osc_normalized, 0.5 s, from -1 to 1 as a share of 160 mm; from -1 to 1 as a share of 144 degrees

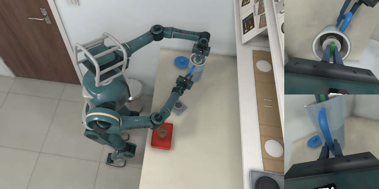R 548 298 114, 42 85 -31, 89 -45 0, 16. L 589 378 212, 0 1 -100, -98 22 0, 11. Base. Camera 316 -729 1548, -5 50 -86, 99 10 0

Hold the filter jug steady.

[0.000, 0.000, 0.000, 0.000, 0.000, 0.000, 1.00, -0.002, 0.003, -0.242, 0.000, 0.000, -0.031, 1.00, 0.000, 0.000, 0.000]
